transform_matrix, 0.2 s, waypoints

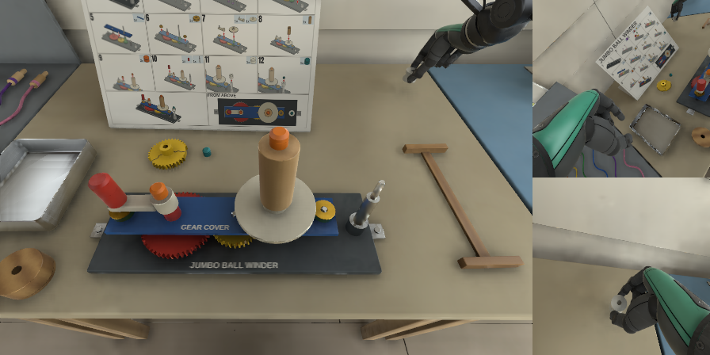R 763 -339 47, 13 31 -94, 93 -37 1, 14, tips 15 26 124, 15 66 126, 6 45 64, -10 42 58, -21 41 52. L 423 443 305, -4 -9 -99, -90 44 0, 15, tips 15 -26 124, 15 -68 126, 6 -44 74, -10 -40 66, -21 -39 60. Base. Head 0 34. Camera 219 0 355, 61 0 -79, 0 -100 0
right matrix: 0.348 0.928 0.133 0.763 0.873 -0.373 0.314 -0.339 0.341 0.007 -0.940 0.047; gripper: 0.014; thumb: 0.015 0.026 0.124; index: 0.015 0.066 0.126; middle: 0.006 0.045 0.064; ring: -0.010 0.042 0.058; little: -0.021 0.041 0.052
left matrix: -0.433 -0.900 -0.042 0.423 -0.896 0.435 -0.092 0.443 0.101 -0.003 -0.995 0.305; gripper: 0.015; thumb: 0.015 -0.026 0.124; index: 0.015 -0.068 0.126; middle: 0.006 -0.044 0.074; ring: -0.010 -0.040 0.066; little: -0.021 -0.039 0.060
base: 0.000 0.000 0.000
head: 0.001 0.601

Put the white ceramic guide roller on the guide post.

right matrix: 0.203 0.977 0.071 0.732 0.919 -0.215 0.331 -0.321 0.339 -0.002 -0.941 0.058; gripper: 0.000; thumb: 0.016 0.034 0.122; index: 0.016 0.059 0.123; little: -0.021 0.040 0.053
left matrix: -0.433 -0.900 -0.041 0.422 -0.896 0.435 -0.092 0.443 0.101 -0.003 -0.995 0.305; index: 0.015 -0.067 0.126; little: -0.021 -0.039 0.059
base: 0.000 0.000 -0.001
head: -0.015 0.603
